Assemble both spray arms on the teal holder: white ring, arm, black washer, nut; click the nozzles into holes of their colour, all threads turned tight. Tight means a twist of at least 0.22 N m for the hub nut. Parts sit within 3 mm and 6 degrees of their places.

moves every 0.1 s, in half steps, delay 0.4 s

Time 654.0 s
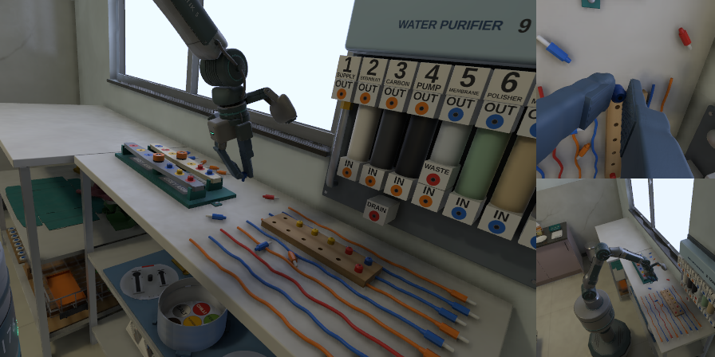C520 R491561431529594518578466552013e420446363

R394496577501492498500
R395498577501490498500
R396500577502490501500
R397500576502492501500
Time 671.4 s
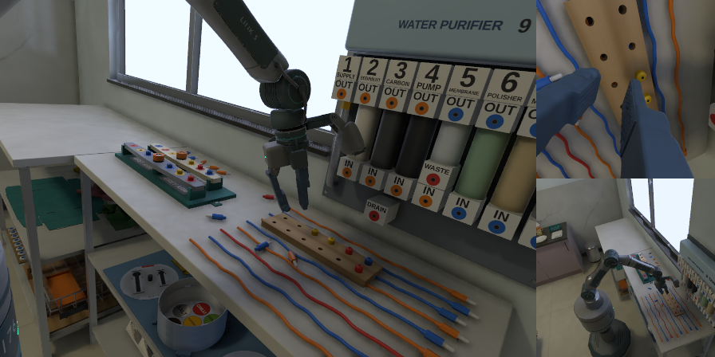C520 R530568404530595507594469517027e440456359

R555530443498510500500
R531522468
R513508488
hold
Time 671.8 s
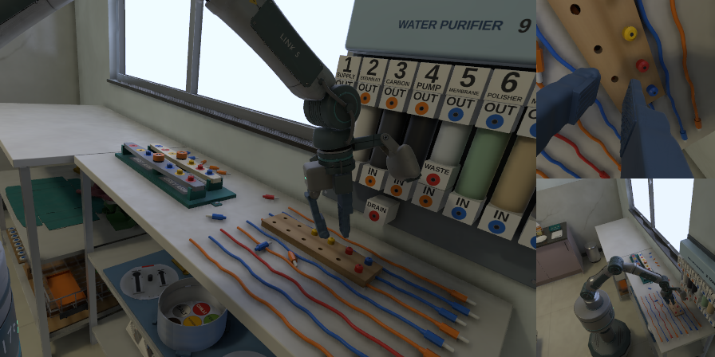C520 R549571385529596503596471505027e452465353

R496496503500500498500
hold
hold
hold
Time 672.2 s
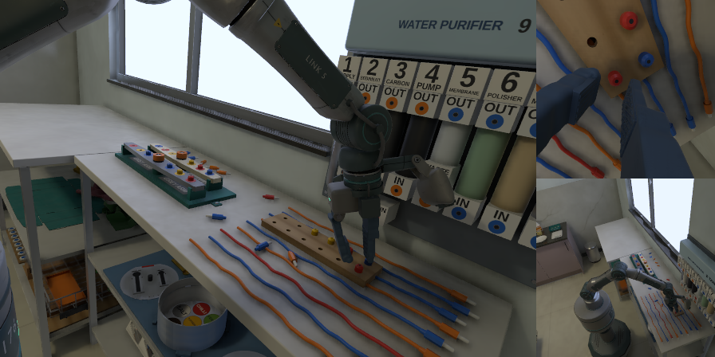C520 R558576377528596501596472501027e459471350

hold
R496498503
hold
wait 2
R502502502500500500492
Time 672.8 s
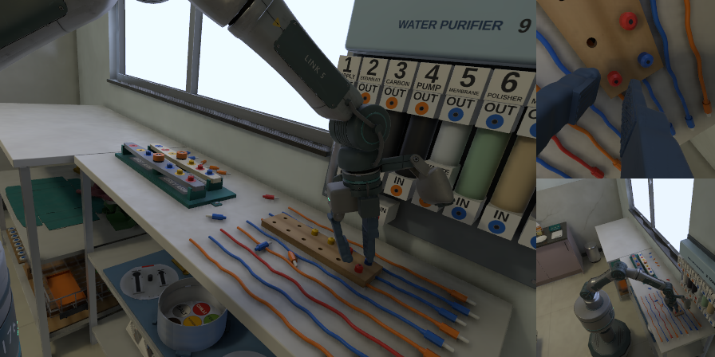C520 R558576377529596501596471501027e458470350

R506510501
R504516501
R500520500
R496524501
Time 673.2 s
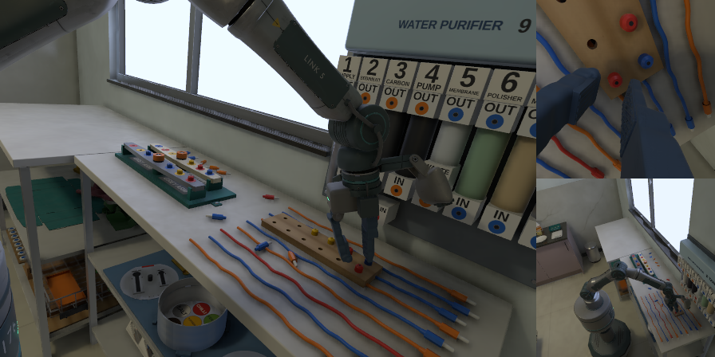C520 R558577378529596501596471501027e458470350

R496526501
R498516500
R498504500500500498489
hold
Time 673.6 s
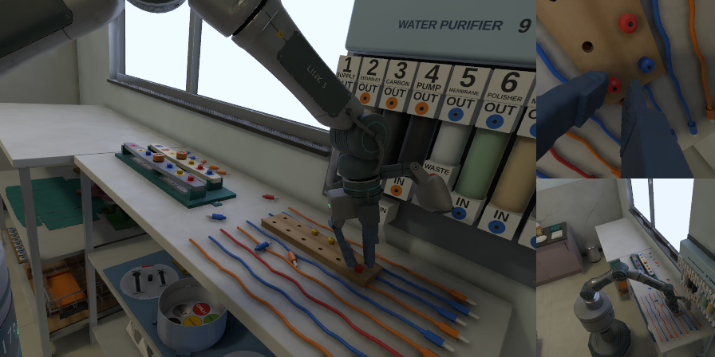C520 R559581378529596501596471501019e460473351

hold
R498498500
R498494500
R498478500
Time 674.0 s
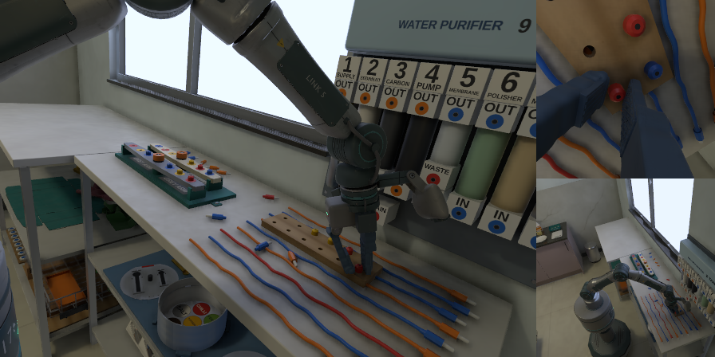C520 R559584378530596501596470501014e461474351

R494460503
R478446517502498500500
R459444538500496500500
R434448564500492500500
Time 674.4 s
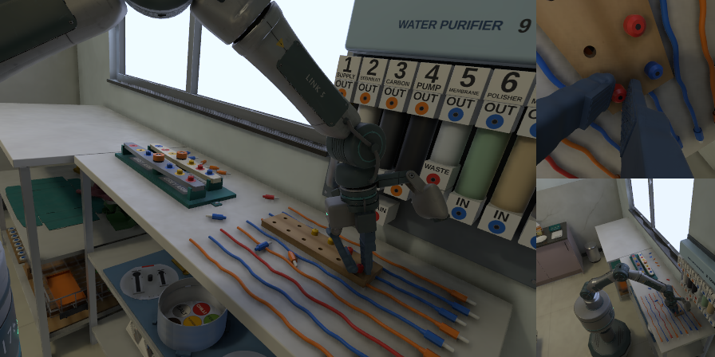C520 R559584378530596501596470501012e461474351

R416456581500490500500
R403464589500488498500
R402472592500486498500
R403478592500486500500
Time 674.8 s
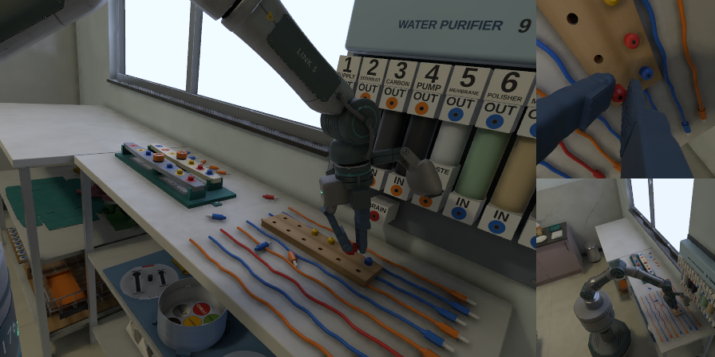C520 R553573383530595502595470503012e456468352

R403480591500484500500
R403482593500484500500
R402484592500484500500
R404488592502482500500
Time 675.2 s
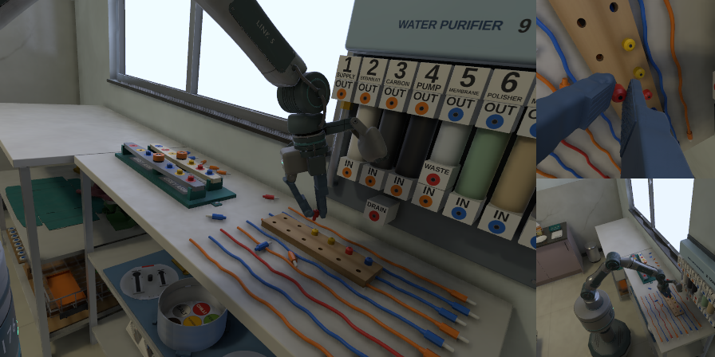C520 R534567402531595504594468511012e443458358

R403488591502482498500
R404488592502480498500
R403490592500480498500
R404492591502480500500
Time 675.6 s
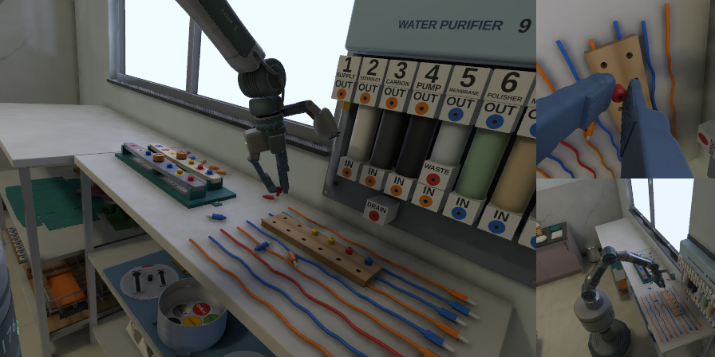C520 R514564421532595507592468522012e432453364

R402494592502482500500
R402494591502482498500
R403496591500480498500
R404496591502480499500
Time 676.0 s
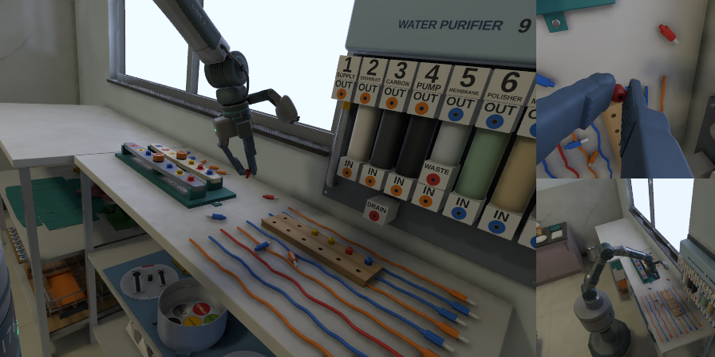C520 R494562440532594512587466535012e422451370

R404496591502482501500
R404498591503484499500
R404500591503482499500
R404502590503484499500
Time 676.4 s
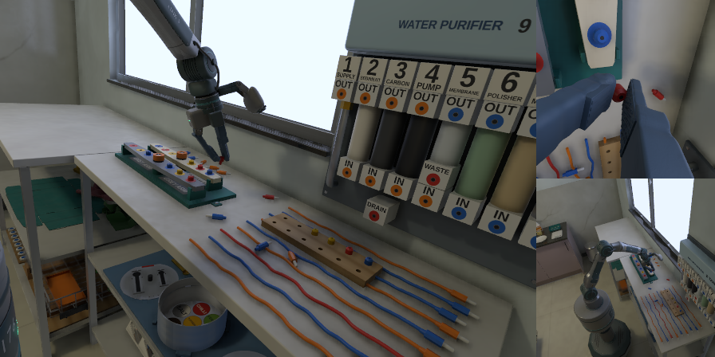C520 R471561462531593517581464547012e411452380

R402502589503484499500
R402506590503486499500
R404508590503486499500
R406516588503488499500
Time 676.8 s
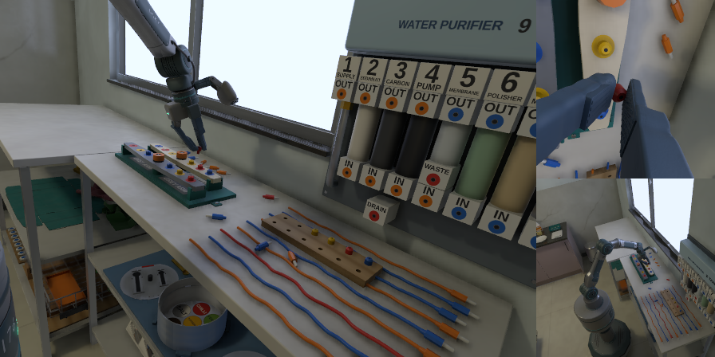C520 R453562479530593520575463556012e406455386

R410520584503488499500
R428526564
R453528541502494501500
R479518518
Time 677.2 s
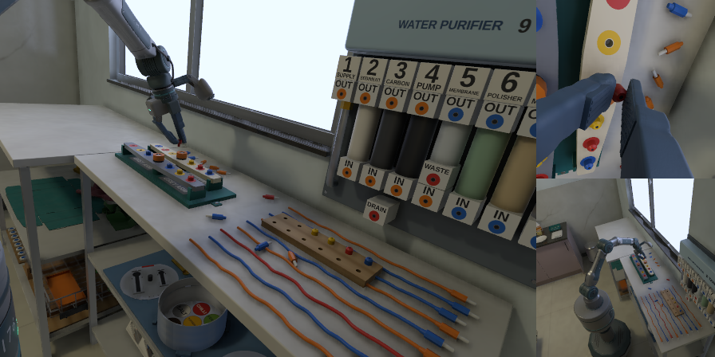C520 R433564498529593524569462562012e398462397

R492504505
hold
hold
hold
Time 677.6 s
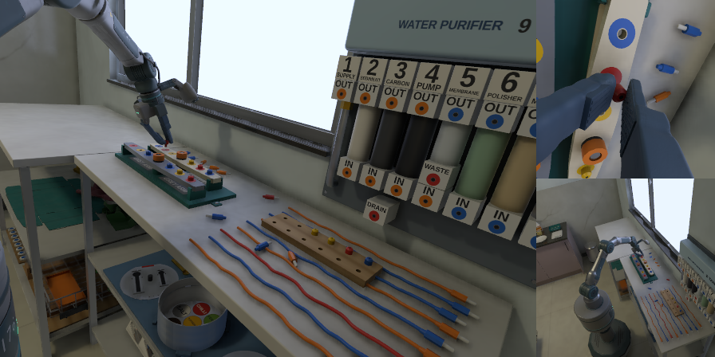C520 R420570511528593526565462566012e392472406

hold
R502496494
R503496492
hold
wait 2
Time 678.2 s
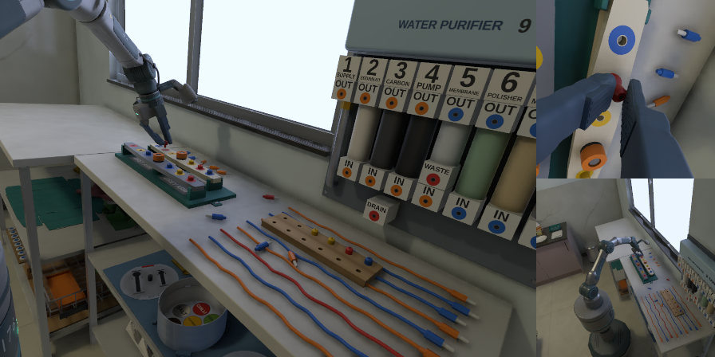C520 R419570511528592526565462566012e392473407

R499498497508500496500
R499500497514500490500
R498500496
R497502498
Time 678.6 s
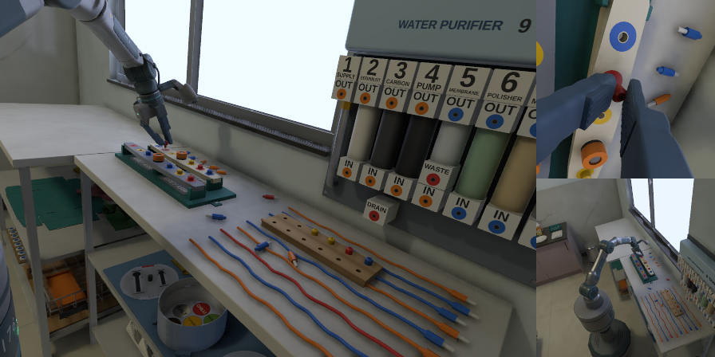C520 R420570510528592526565462566012e392472407

R499510497502500501500
R499514497
R499516497
R499522497
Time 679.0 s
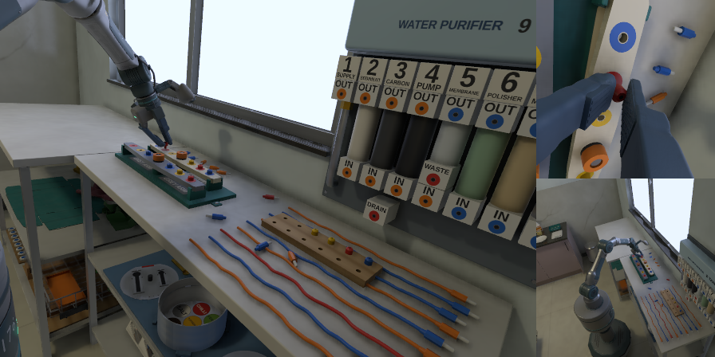C520 R420571510532589532563455563012e390470405

R499530497
R499534497
R499532497
R499524497
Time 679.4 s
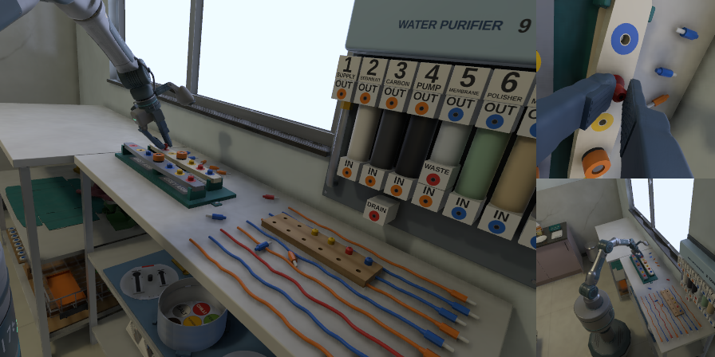C520 R420573510531589533563455563012e391471406

R499510497
R499498497501500498500
R499496497
hold
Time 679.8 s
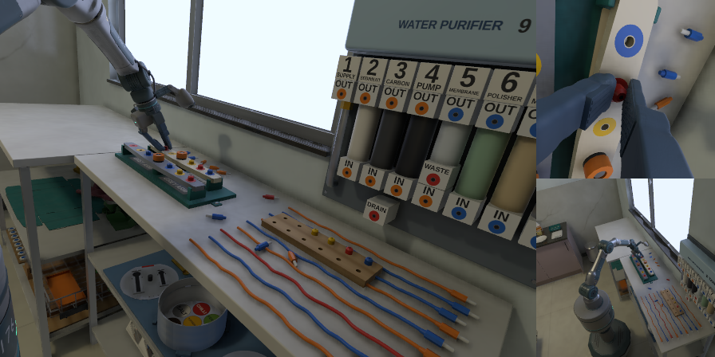C520 R420575510531589532563455563012e391472407

R499496497
hold
R499496497500500500510
R499496497500500500507
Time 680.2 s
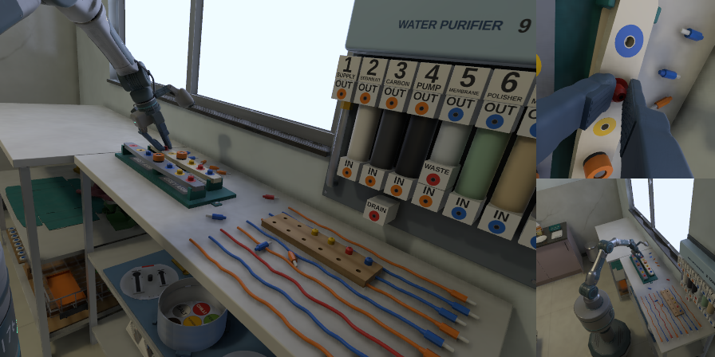C520 R420575510532589532563455563012e391472406

hold
hold
R499500497
R499486497
R503470495
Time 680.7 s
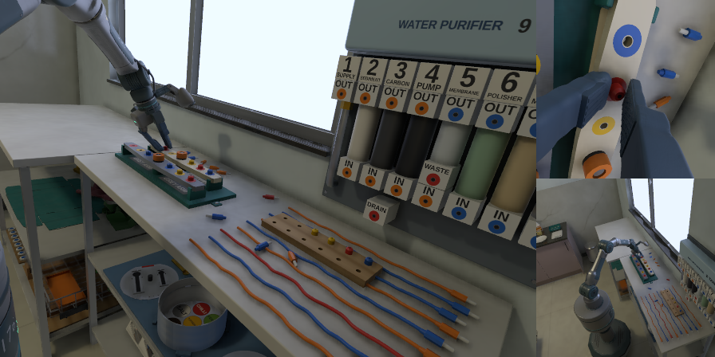C520 R420573511532589532563455563020e391471406

R520458475500502500500
R544456452500506500508
R571464426499510502500
R590474412498514503500
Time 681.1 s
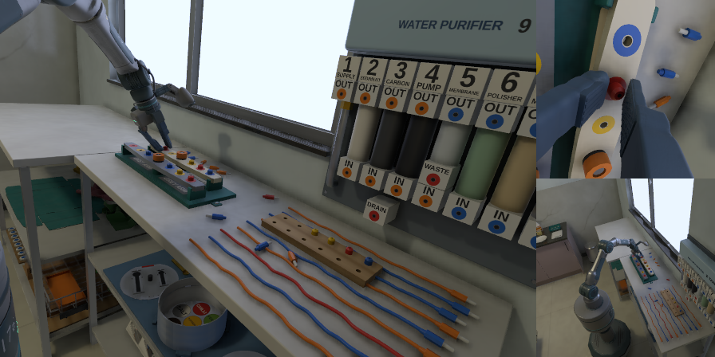C520 R420573510532589532563455563019e391470405

R600484403498518503500
R602490405496520503500
R601494406496520503500
R602496404497522503500
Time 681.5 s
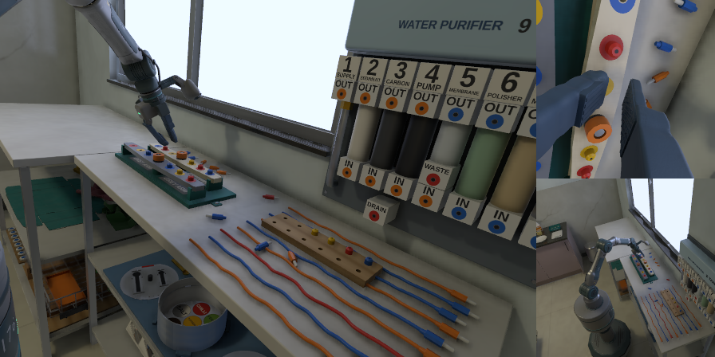C520 R431565500532590530567456560025e396461396

R603496402497524503500
R603498405497524503500
R604500406496524505500
R603502405496524505500
